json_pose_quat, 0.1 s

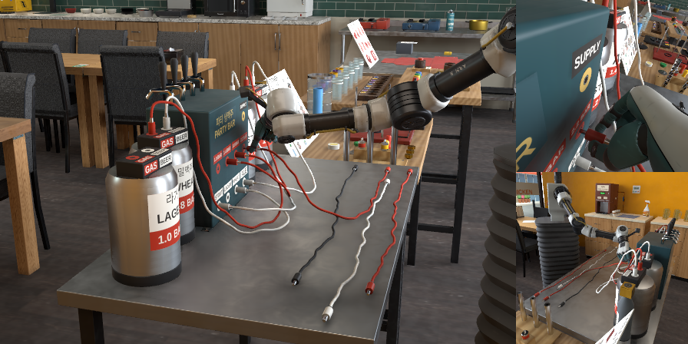R 348 -799 153, 28 -40 -87, -63 -76 15, 4, tips 16 32 124, 16 58 125, 7 45 62, -10 43 56, -22 42 51. Base. Camera 1125 791 630, -42 -86 -30, -90 45 0
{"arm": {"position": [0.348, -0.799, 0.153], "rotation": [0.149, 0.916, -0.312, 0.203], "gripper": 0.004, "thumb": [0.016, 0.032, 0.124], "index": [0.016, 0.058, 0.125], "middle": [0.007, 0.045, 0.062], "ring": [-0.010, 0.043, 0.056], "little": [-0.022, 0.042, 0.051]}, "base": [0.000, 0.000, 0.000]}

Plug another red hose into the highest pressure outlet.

{"arm": {"position": [0.348, -0.800, 0.153], "gripper": 0.000, "thumb": [0.017, 0.042, 0.121], "index": [0.018, 0.048, 0.122]}}
